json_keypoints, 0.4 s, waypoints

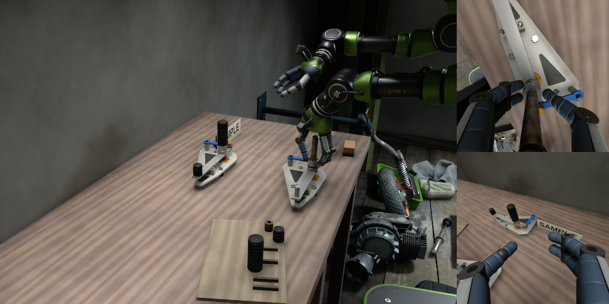R 577 -134 212, 75 33 -57, 40 -91 0, 49, tips 0 -34 145, 12 33 146, -12 33 146. L 452 62 77, 0 0 -100, 84 -54 0, 30, tips 0 24 145, 12 -23 147, -12 -23 147. Base. Camera 396 1188 596, 24 -88 -41, -97 -26 0
{"right": {"points": [487.2, -174.2, 280.4, 563.2, -102.7, 211.7, 591.2, -166.1, 211.7], "thumb": [0.0, -33.8, 145.1], "index": [11.5, 32.5, 146.5], "middle": [-11.5, 32.8, 146.3]}, "left": {"points": [451.3, 61.4, 196.7, 472.7, 47.9, 76.7, 430.7, 75.1, 76.6], "thumb": [0.0, 24.3, 145.4], "index": [11.5, -22.9, 146.7], "middle": [-11.5, -22.8, 146.7]}, "base": [0.0, 0.0, 0.000]}

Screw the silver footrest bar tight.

{"right": {"points": [487.1, -174.2, 280.5, 562.9, -102.5, 211.7, 591.1, -166.3, 211.7], "thumb": [0.0, -34.3, 145.0], "index": [11.5, 32.8, 146.5], "middle": [-11.5, 33.1, 146.2]}, "left": {"points": [450.2, 60.7, 195.7, 457.9, 42.2, 75.7, 443.5, 80.1, 75.7], "thumb": [0.0, 22.2, 144.6], "index": [11.5, -16.2, 146.7], "middle": [-11.5, -14.9, 146.7]}, "base": [0.1, 0.0, 0.000]}
